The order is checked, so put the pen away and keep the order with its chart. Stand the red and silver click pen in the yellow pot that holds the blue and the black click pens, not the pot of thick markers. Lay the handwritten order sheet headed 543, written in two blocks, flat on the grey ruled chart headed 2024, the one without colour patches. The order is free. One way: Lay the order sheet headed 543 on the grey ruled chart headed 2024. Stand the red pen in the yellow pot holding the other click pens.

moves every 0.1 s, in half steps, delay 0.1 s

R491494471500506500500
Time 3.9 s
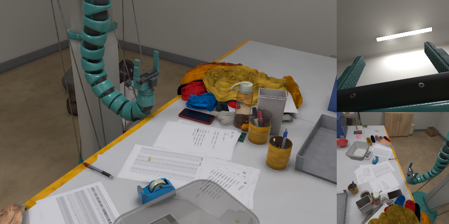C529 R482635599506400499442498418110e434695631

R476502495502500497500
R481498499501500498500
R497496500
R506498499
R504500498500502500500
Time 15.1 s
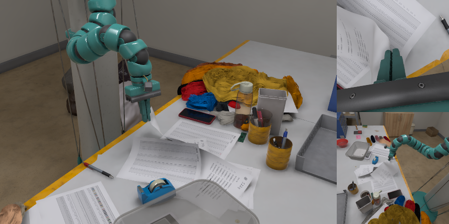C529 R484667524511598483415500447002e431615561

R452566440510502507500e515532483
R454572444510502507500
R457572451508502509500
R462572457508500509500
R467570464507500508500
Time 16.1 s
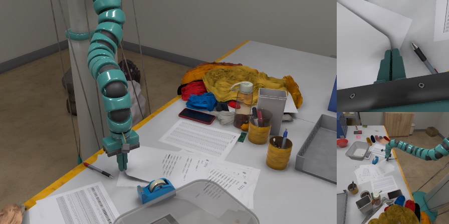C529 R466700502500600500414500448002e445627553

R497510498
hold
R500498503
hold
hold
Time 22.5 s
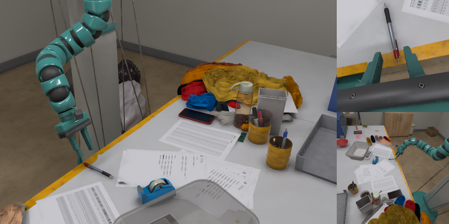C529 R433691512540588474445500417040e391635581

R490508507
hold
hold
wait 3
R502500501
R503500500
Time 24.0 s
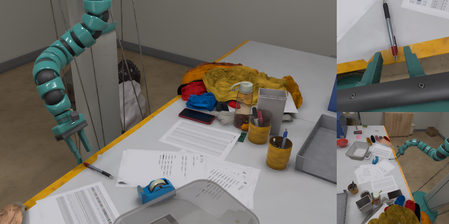C529 R432694513542587473446500416040e391639584

R514526495
R510526497
R506522499
R502516501
R500512503
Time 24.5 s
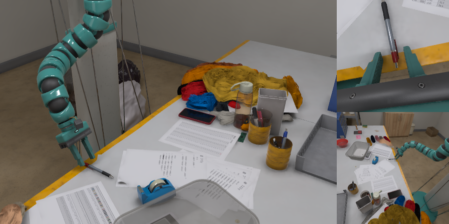C529 R435700511542587473445500416040e394642583

hold
hold
R500496500499500502460
hold
hold
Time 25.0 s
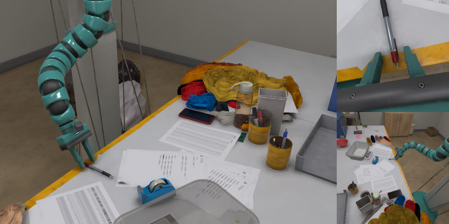C529 R435702511542587473445500416040e394643583

hold
hold
hold
hold
hold
R503480502501502498500
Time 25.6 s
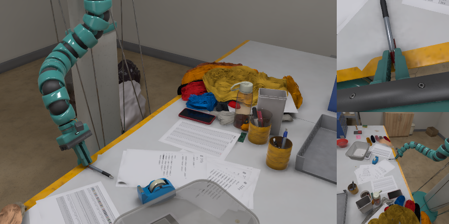C529 R435702511541587472445500416009e394643583

R509460501502506497500
R520442503506512492500
R535430506511522488500
R560418507516534482500
R580414506521544475500
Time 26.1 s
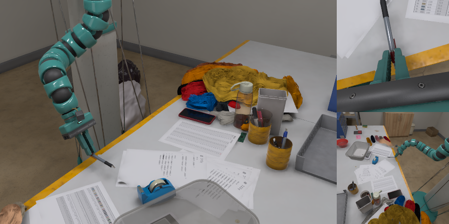C529 R440689512543586472435508424009e393638582

R594418507527550470500
R600424509531554468500e537488473
R607430506532556466500
R608436508532554466500
R607442509532552466500
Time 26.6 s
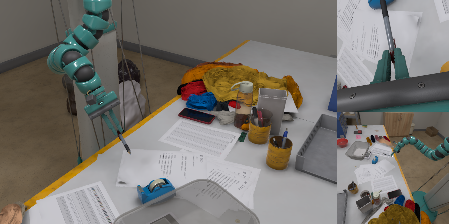C529 R469667513553580470415546473009e405635575

R607448509535552466500
R610452509538552466500
R612452510538550466500
R613456511539548467500e587506487
R615458512540548465500e591506490
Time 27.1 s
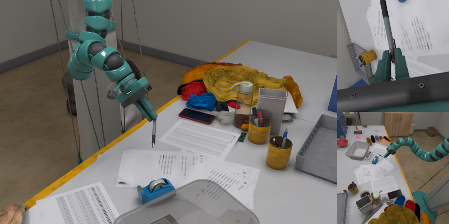C529 R495656515561573470431568525009e422637571

R618460512540546465500e598506495
R619462510542544466500e603504498
R622464510543544465500e606502504
R625468512545542466500e609500510
R627474513545540466500e608498515
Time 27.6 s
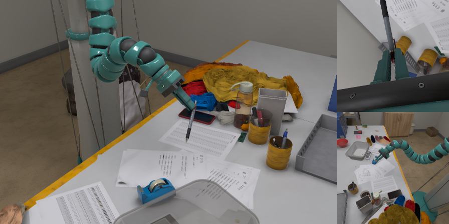C529 R531646518571564471477561576009e455637570

R627476513546538467500e604494517
R628476512544536467500
R628482512542532469500
R628490512540528472500
R626492511538526476500
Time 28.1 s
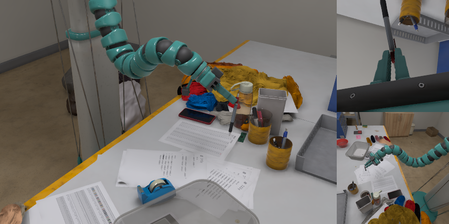C529 R562642521578556473513529595009e477635574

R619498510533522479500
R609504510525516483500
R588506508517512487500
R570510506510508493500
R550508502504504495500
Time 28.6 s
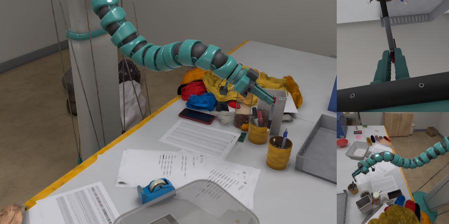C529 R591642523582550474529502596009e498629577

R533508502501502498500
R514506501
hold
hold
hold
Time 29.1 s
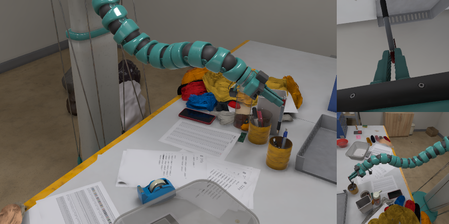C529 R597644523582550474531500595009e503626576

hold
hold
R499496502
R498496503
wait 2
R499498502
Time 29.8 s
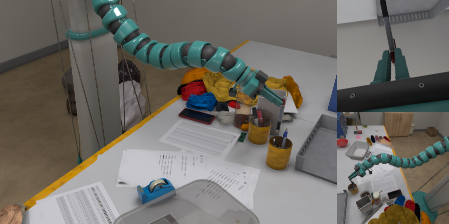C529 R597644523582550474531500595009e503626576

hold
R499500502
R500510503e500516497
R500526503e500532497
R500540503e500546497
R499548502e496552495
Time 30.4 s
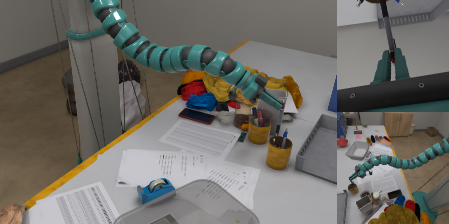C529 R597650523583550474530500595009e503632576

R498558503e495558496
R499560504e496556499
R499552502e498550499
R499546502e500548497
R499544502e500546497
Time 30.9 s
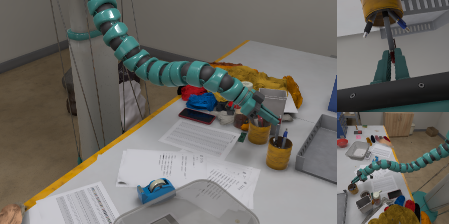C529 R597665523583550474531500595009e502646576

R500542503e494550488
R500526500e503538502
R500514503e501532496
R499502502e519516521
Re521502523
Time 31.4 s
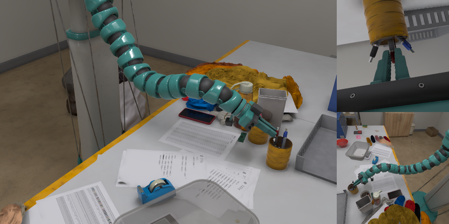C529 R596673523582550473531500595009e499656572

R502500504e521496525
R499502502e519500524
Re519500524
R499500502
hold
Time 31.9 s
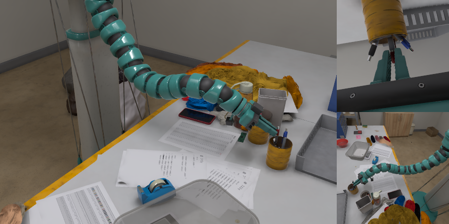C529 R597673523582550473531500595009e500656572

R499498502500500500525
hold
hold
hold
hold
hold
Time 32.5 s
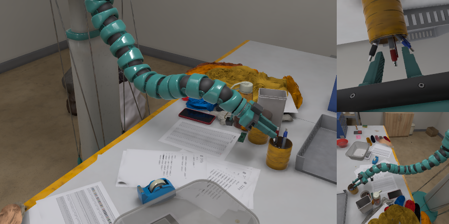C529 R597673523582550473531500595034e500656572

hold
R491492506
R480482510
R469470512
R463460513
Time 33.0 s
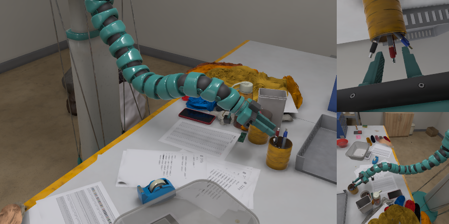C529 R594671524582550473531500595034e498656572

R457446515
R453436517
R454428516
R461428516
R468440514e494480495
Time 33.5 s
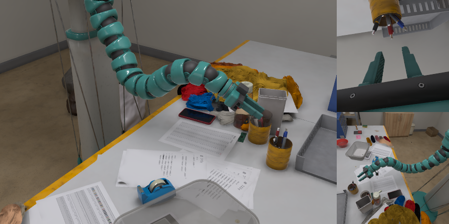C529 R582656528582550473531500595034e490654571

R476448509e503484502
R486468505e506490502
R495484504
hold
hold
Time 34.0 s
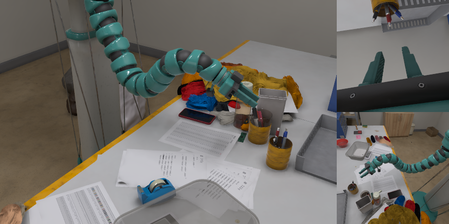C529 R578647529582550473531500595034e490651571

hold
hold
hold
hold
hold
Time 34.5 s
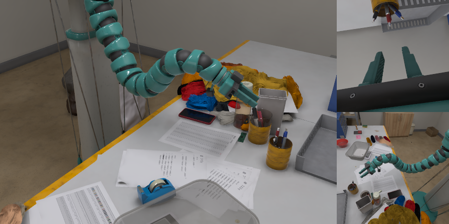C529 R578647529582550473531500595034e490651571

hold
hold
hold
hold
hold
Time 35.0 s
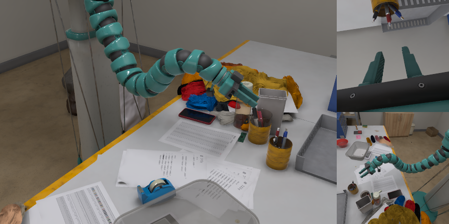C529 R578647529582550473531500595034e490651571

done
